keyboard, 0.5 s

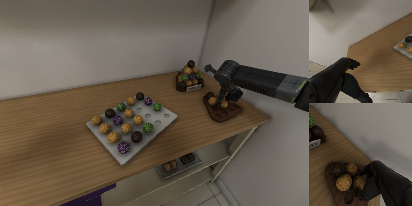R 362 409 517, 0 100 0, 87 0 50, 25, tips 14 18 125, 15 71 125, 7 45 63, -10 43 56, -22 42 51. L -340 210 97, 0 100 0, 68 0 -73, 96, tips 15 12 123, 21 -106 124, 4 -106 125, -13 -107 122, -28 -104 102. Base. Head -15 33. Camera 452, 2 63 77, 100 -3 0

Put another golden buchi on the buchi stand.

R> f6 w3 thumb 0 -10 1 index -1 10 2
